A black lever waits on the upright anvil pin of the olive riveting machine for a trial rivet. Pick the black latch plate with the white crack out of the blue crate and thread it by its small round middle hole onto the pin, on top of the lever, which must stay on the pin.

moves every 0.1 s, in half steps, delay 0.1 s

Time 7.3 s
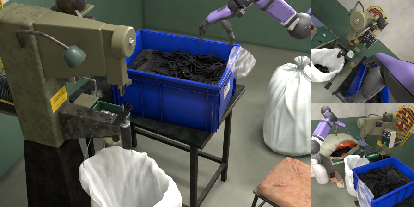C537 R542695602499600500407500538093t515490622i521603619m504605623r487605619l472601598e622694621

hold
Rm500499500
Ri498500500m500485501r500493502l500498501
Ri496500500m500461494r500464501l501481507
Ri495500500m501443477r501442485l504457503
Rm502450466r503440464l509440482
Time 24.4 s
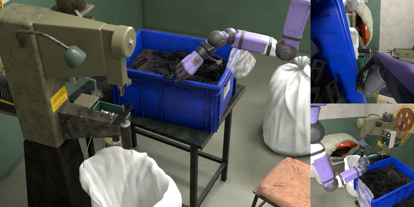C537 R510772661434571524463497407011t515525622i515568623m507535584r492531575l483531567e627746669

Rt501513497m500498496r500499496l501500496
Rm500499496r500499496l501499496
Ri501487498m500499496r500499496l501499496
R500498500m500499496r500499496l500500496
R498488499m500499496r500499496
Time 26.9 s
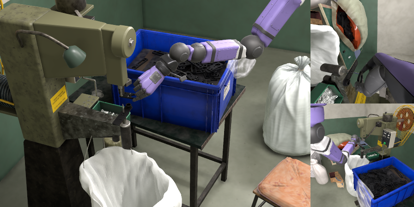C537 R467751596434571524463497407010t515525622i515567623m507532570r492528564l483531556e583727644

R483502474
R490502487
hold
R500502500
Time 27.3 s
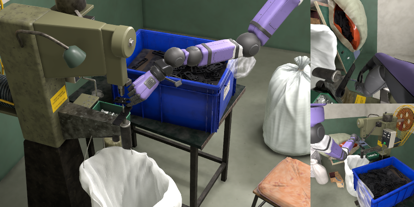C537 R462751590434571524463497407010t515525622i515567623m507532570r492528564l483531556e578722640

hold
hold
R497502497t501511497i501492499
R495506496t501509497i501493499
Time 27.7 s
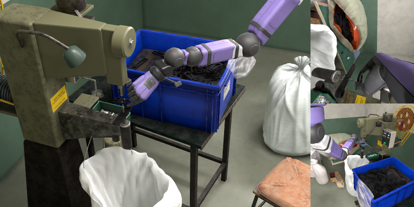C537 R462751590434571524463497407010t515525622i515567623m507532570r492528564l483531556e578722640

R497506497m500500501l501500502
R498506499t501509498i501494499r499501500
R498508499t501508498i501495499m500501502l501500503
R496508498m500501502
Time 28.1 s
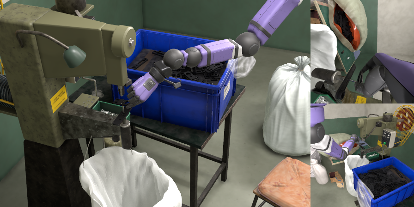C537 R462753589434571524463497407010t515524622i515567623m507532570r492529564l483531556e578722640

R502506501m500500502r500501500l500500503
R504504502i500495499m500500502
R502508501t500507498m500500502
R496508498r499500500l501500502
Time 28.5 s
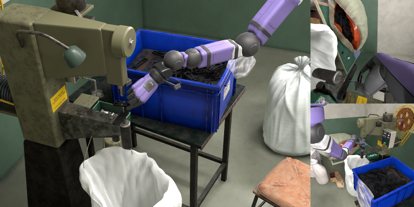C537 R462754589434571524463497407011t515524622i515567623m507533573r492530566l483531559e578722640

R498506499
R502506501m500500501
hold
hold
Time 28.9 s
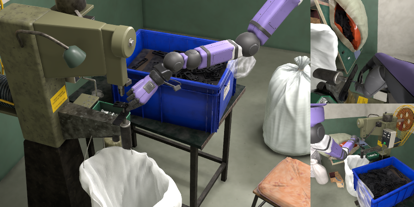C537 R462756589434571524463497407011t515524622i515567623m507533574r492530567l483530560e578722640

hold
hold
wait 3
R500504500
R500508500
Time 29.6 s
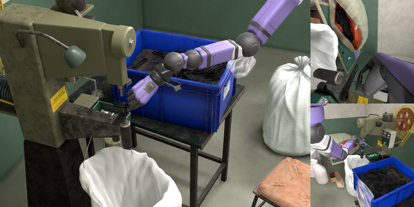C537 R462756589434571524463497407011t515524622i515567623m507533575r492530567l483530560e578722640

R503512499
R504512500
R502512501
R498512499t503507499i501496499l501501502
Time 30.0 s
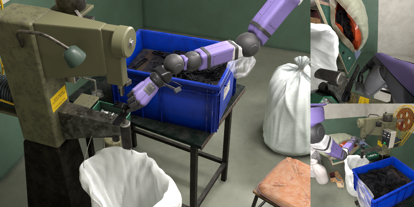C537 R462758589434571524463497407011t514524622i515567623m507533575r492530567l483530560e578722640

R501512498
R504510500
R504512500
R498510499
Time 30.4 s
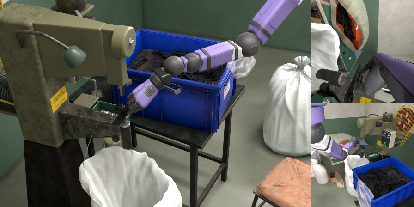C537 R462761589434571524463497407011t515524622i515567623m507533575r492530568l482531560e578722640

R501510498
R504510500
R504512500
R500512500
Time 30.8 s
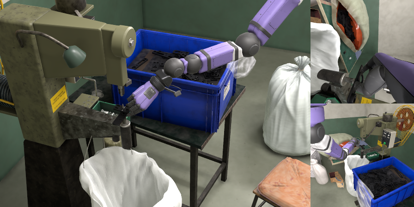C537 R462763589434571524463497407011t515524622i515567623m507533575r492530568l482531560e578722640

R500512500
R500510500
hold
R500502500
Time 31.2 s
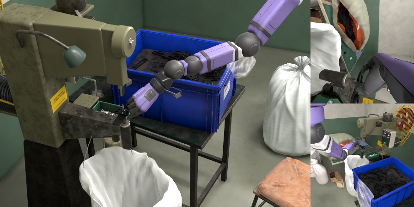C537 R462765589434571524463497407011t516524622i515567623m507533575r492530568l482531560e578722640

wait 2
Rt500506499r500500499l501500501
Rt500502500i500499500r500500499
Rt500499500i500501500r500500499l500501500
Rt500498500i500502500r499500500l500501500
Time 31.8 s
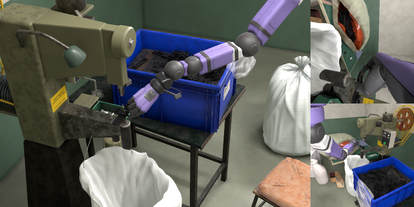C537 R462765589434571524463497407011t515524622i515567623m507533575r492530568l482531560e578722640

Rt500497500i500503500r499500500l501500500
Rt500496500i500504500r500499500l500499500
Rt500495500i500508500m500501503r500500504l500500504
Rt500497500r500501507l500501505
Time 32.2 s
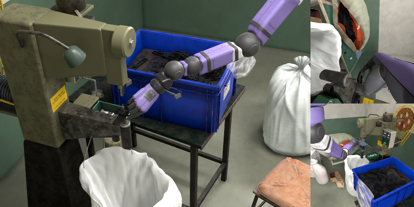C537 R462765589434571524463497407016t515521622i516571623m507533575r491530568l482531560e578722640

Rt500499500m500500507l500501508
Ri500501500m500501507r500501504
R503500499r500501503l501501504
R513500494m499501503l501501502
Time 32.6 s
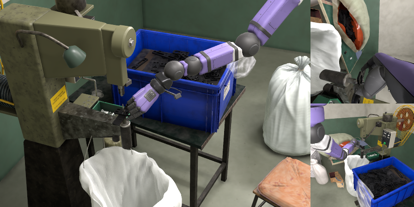C537 R462765589434571524463497407022t515518622i516577623m507533582r491531575l482531567e578722640

R526498489m499501503r500500501l500501502
R545492484m500501502
R560482479m500502502
R574466478
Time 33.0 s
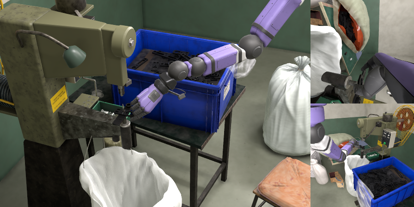C537 R467764587434571524463497407023t515518622i516577623m506535585r491531578l482532570e583726640

R577452480l501500501
R571450484
R559456487
R542466491
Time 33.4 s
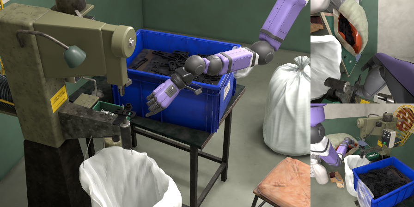C537 R483755583434571524463497407024t515518622i516577623m506536587r491531578l482532570e594733640

R529478492
R515488495
R505496498
hold
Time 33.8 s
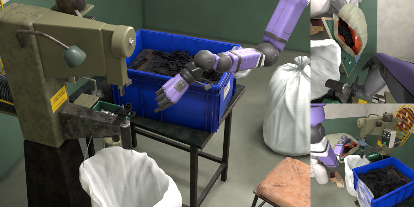C537 R490750581434571524463497407024t515518622i516577623m506536587r491531578l482532570e598734639

hold
hold
hold
hold
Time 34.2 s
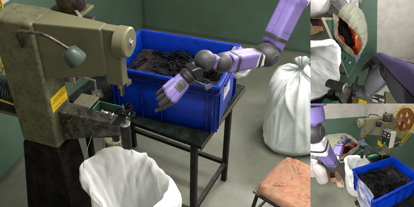C537 R490750581434571524463497407024t515518622i516577623m506536587r491531578l482532570e598734639

hold
hold
hold
hold
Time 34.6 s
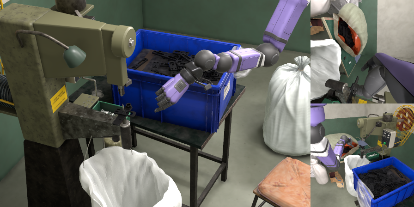C537 R490750581434571524463497407024t515518622i516577623m506536587r491531578l482532570e598734639

hold
hold
hold
hold
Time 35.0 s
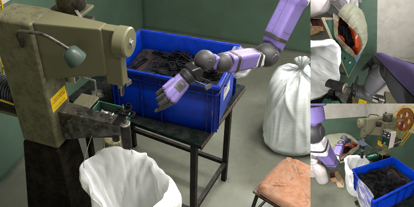C537 R490750581434571524463497407024t515518622i516577623m506536587r491531578l482532570e598734639

hold
hold
hold
hold
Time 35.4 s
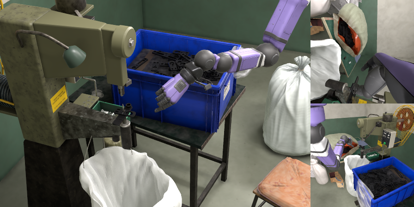C537 R490750581434571524463497407024t515518622i516577623m506536587r491531578l482532570e598734639

done
